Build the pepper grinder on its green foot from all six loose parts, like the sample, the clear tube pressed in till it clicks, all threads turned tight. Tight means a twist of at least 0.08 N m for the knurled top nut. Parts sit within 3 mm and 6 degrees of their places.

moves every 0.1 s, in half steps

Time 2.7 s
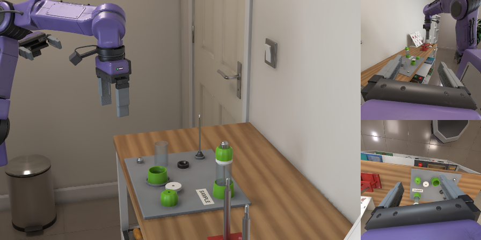C521 R459613565500600500448500586094e386563607 L390601680562507422423521440094e279614754

hold
R503502502
R513508510504500497500
R533522523511498492500
R559538542518498487500
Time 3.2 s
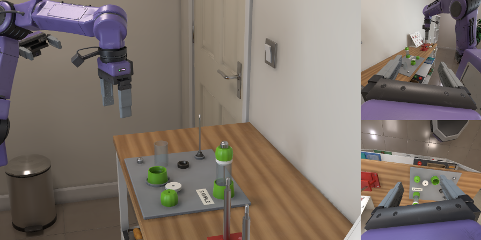C521 R461615567502600502448499585094e387563607 L390601680562507422423521440094e279614754

R587554566529498482500
R612566592539502476500e539500462
R631576618550504471500e548500451
R645576642562510466500e555504442
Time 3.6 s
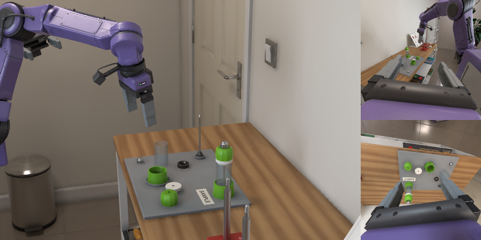C521 R477624580513597521448488584094e392563603 L390601680562507422423521440094e279614754

R654570663574518466500e564508435
R657556679583530466500e568514428
R657538683592542471500e571520421
R653516678598554476500e570528415
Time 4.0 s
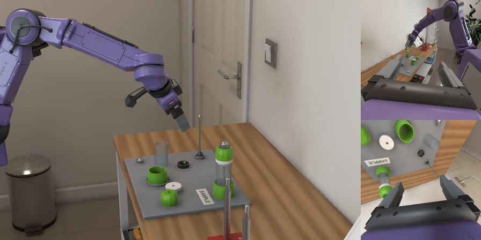C521 R501633606533577554455462581094e402565593 L390601680562507422423521440094e279614754

R646496661602568486500e571534409
R638482634604578498500e569542405
R626472602604588514500e564548401
R611472568603592529500e560554401
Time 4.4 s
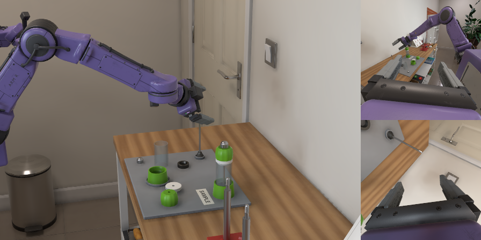C521 R519632625556547568479428566094e413571580 L390601680562507422423521440094e279614754

R591478539599592548500e554560399
R568488517596586562500e546564400
R544500504591578576500e540568403
R520506497584566583500e533570408
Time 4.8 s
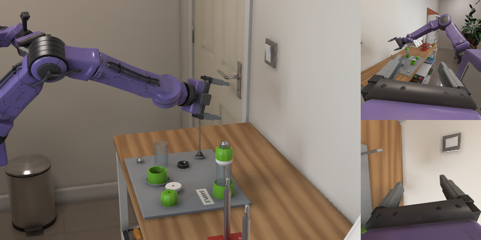C521 R532630630576533555529406516094e420580566 L390601680562507422423521440094e279614754

R497506496579552589500e524568415
R478502499572538588500
R462494502567526585500
R453486506560516577500
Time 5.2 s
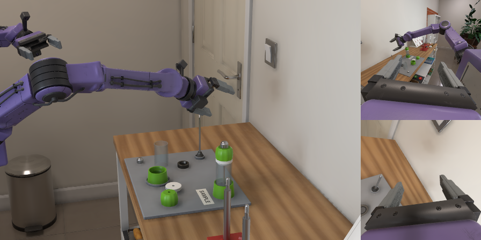C521 R530630630570546555567430473094e423589554 L390601680562507422423521440094e279614754

R450478504553508569500
R451474505544502557500
R457474504537498545500
R467476502527498533500
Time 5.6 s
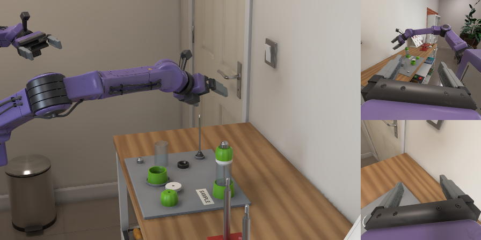C521 R524627631558550564581458459094e424596546 L390601680562507422423521440094e279614754

R478484502518498521500
hold
hold
hold
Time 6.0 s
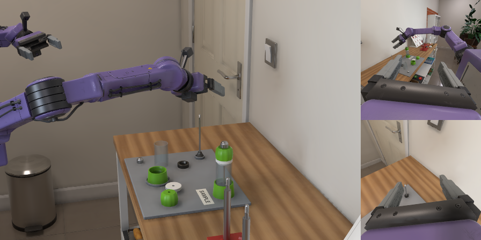C521 R521625631553550568585469457094e423598544 L390601680562507422423521440094e279614754

hold
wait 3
R491520500498494503500
R481546501495488509500
R468586500490478517500
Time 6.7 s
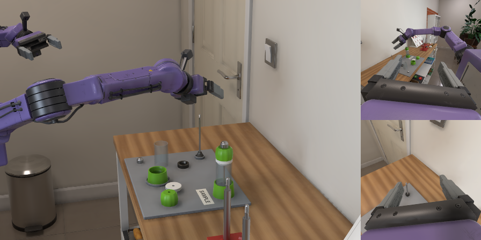C521 R519628631550552569587471460094e424599544 L390601680562507422423521440094e279614754

R458616502486470524495
R449638501485464531500
R443648500484462532490
R440650501484460532500
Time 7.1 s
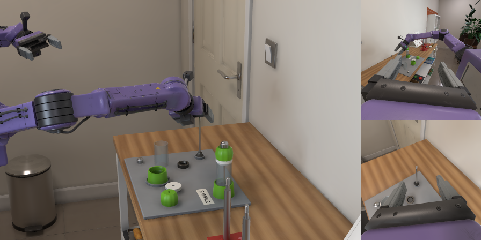C521 R512648631529564572596482478079e427605544 L390601680562507422423521440094e279614754

R441646499485462531490
R446632498486464529500
R455614498488470525481
R464586498489476519500
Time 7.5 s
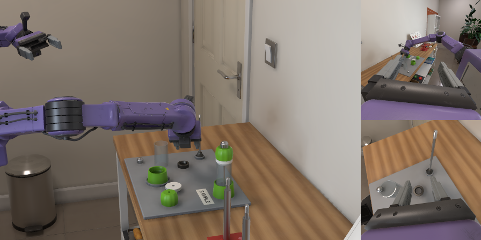C521 R504668631506571570600495497050e431611548 L390601680562507422423521440094e279614754

R473562499493484512500
R484536500496490507500
R491518500
hold
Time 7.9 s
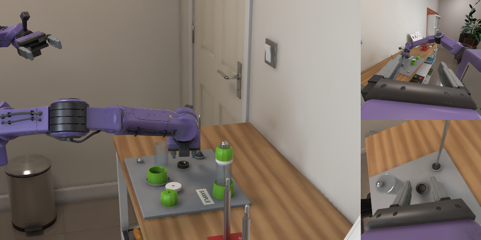C521 R502674631499573569600499502050e433613551 L390601680562507422423521440094e279614754

hold
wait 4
R500516500
R500530500
R499540502
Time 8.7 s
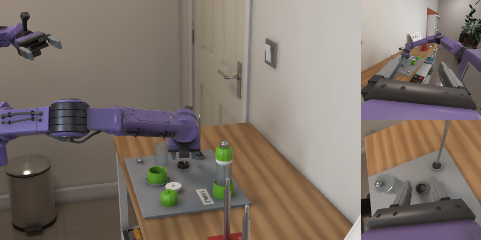C521 R502676631499573568600500503050e434614551 L390601680562507422423521440094e279614754

R499536502
R497526501
R498514499
hold
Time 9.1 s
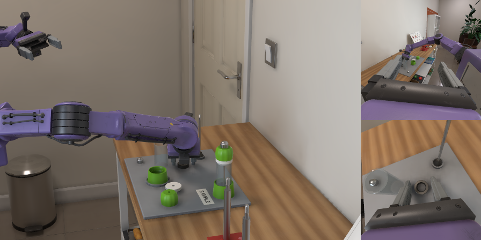C521 R502681631499573568600500503050e434615551 L390601680562507422423521440094e279614754

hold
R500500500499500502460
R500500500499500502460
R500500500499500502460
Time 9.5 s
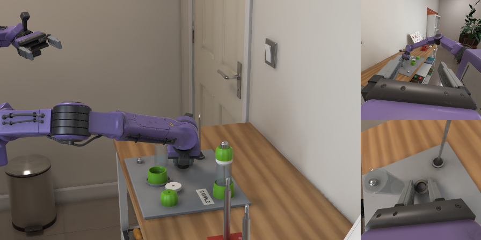C521 R502681631498573568600500503036e434615552 L390601680562507422423521440094e279614754

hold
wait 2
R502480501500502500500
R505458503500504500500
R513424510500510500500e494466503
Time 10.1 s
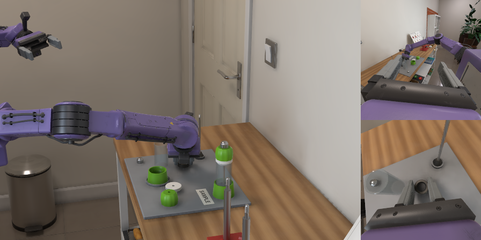C521 R502679631498573568600501502036e434615551 L390601680562507422423521440094e279614754

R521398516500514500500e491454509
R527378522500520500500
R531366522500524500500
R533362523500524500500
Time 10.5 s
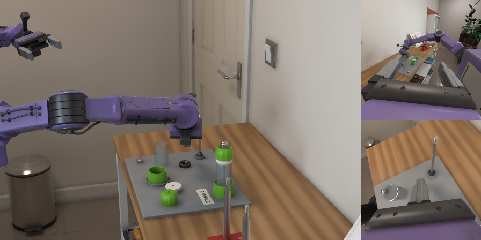C521 R505663634504573568600501493000e433608553 L390601680562507422423521440094e279614754

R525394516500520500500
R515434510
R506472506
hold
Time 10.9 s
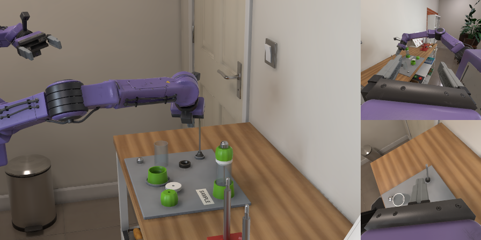C521 R508650636510573567599501485000e432603555 L390601680562507422423521440094e279614754

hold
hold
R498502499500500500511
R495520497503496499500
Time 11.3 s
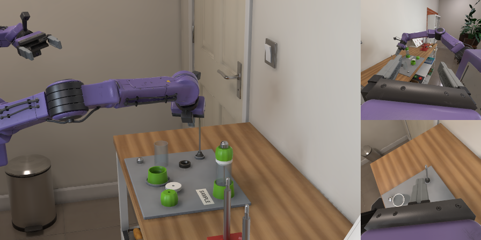C521 R509649636510573567599501485000e432603555 L390601680562507422423521440094e279614754

R490544492503490499531
R483578486507484499500
R477600483508478498514
R474608481510478499500
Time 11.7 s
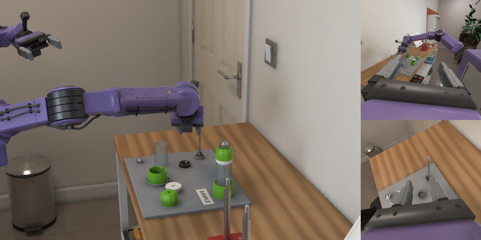C521 R507658635506571570600500491045e432607553 L390601680562507422423521440094e279614754

R476602482510478499505
R481580485507484499500
R486558488504488500500
R490534492503492499500
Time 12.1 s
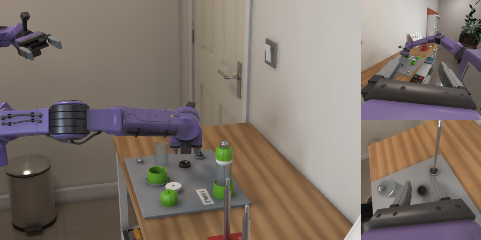C521 R503672632499568573600500501050e434614550 L390601680562507422423521440094e279614754

hold
hold
hold
hold
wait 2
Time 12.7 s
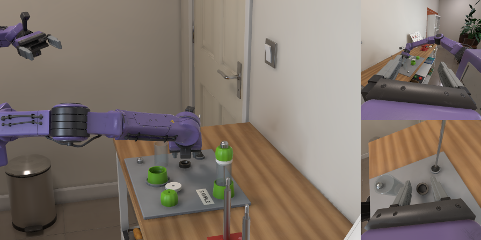C521 R503674632498568573600500503050e434616550 L390601680562507422423521440094e279614754

hold
R500516500
R499532502
R499540502
R500538500
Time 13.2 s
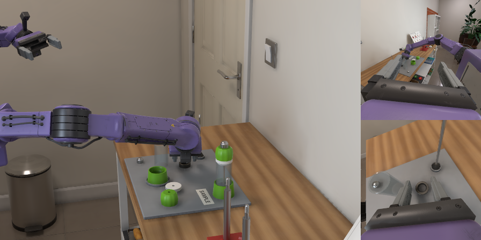C521 R503678632498568573600500503050e434617551 L390601680562507422423521440094e279614754

R500526500
hold
hold
hold
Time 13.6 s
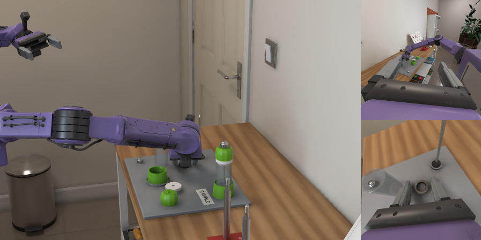C521 R503681632498568573600500503050e435618551 L390601680562507422423521440094e279614754

hold
R500500500500500500460
R500500500500500500460
R500500500500500500465
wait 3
R502482501500502500500
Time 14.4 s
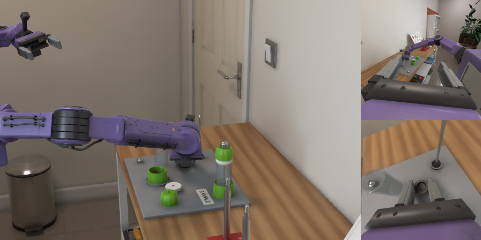C521 R503681632498568573600500503036e435618551 L390601680562507422423521440094e279614754

R505460503500504500500
R511424509500510500500
R517398514500516500500e490452501
R524376518500520500500e488446505
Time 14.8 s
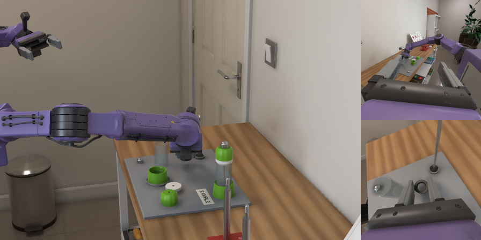C521 R504673633501568573600500499036e434615550 L390601680562507422423521440094e279614754

R530366521500522500500e489442512
R531360522500524500500
R533360523500526500500
R534366530500528500500
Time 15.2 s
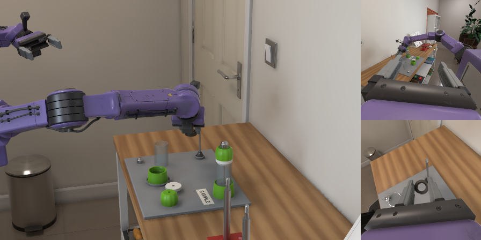C521 R509653636510568573599500487036e432606552 L390601680562507422423521440094e279614754

R534382537500528500500
R535422549501526498500
R532464557501524498500
R526498551501518498500
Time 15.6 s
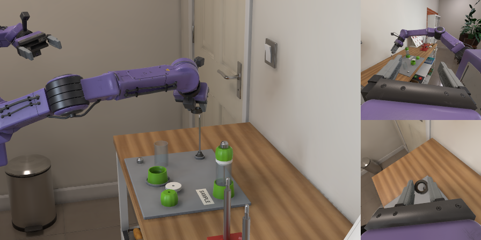C521 R514638642519568570596500473036e432600559 L390601680562507422423521440094e279614754

R520514538500514500500
R511514522
hold
hold
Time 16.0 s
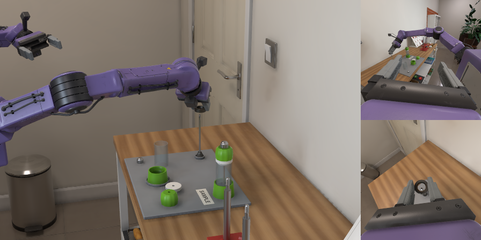C521 R516640647524568569595500468036e433600562 L390601680562507422423521440094e279614754

hold
hold
R500520500
R500542500
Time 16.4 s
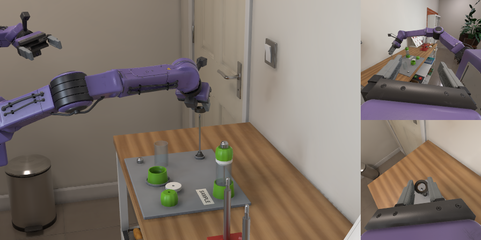C521 R516641647524568569595500468036e433600563 L390601680562507422423521440094e279614754

R500576500
R500602500e511534492
R500622500e515542494
R500630500e516554493
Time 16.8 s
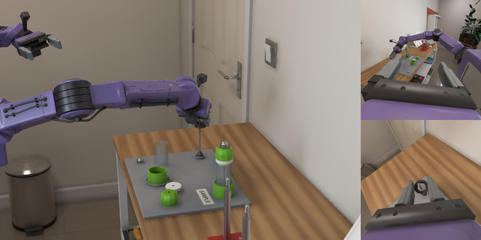C521 R516656647523568569595500468036e435604562 L390601680562507422423521440094e279614754

R498622499501500498500
R498606499
R498586499
R498570499
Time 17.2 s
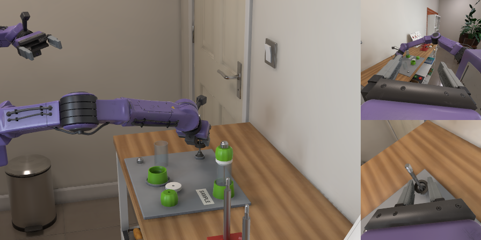C521 R516672647524568569595500468036e437612561 L390601680562507422423521440094e279614754

R499554497
R501542498
hold
R500514500
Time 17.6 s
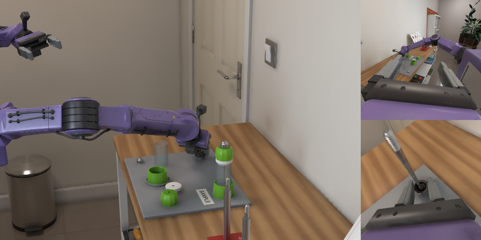C521 R516678647524568569595500468036e438616561 L390601680562507422423521440094e279614754

hold
hold
hold
R500500500500500500513
hold
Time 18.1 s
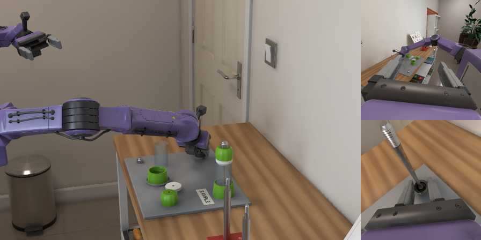C521 R516679647524568569595500468047e438616561 L390601680562507422423521440094e279614754

hold
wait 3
R499484497
R497468496
R497452494
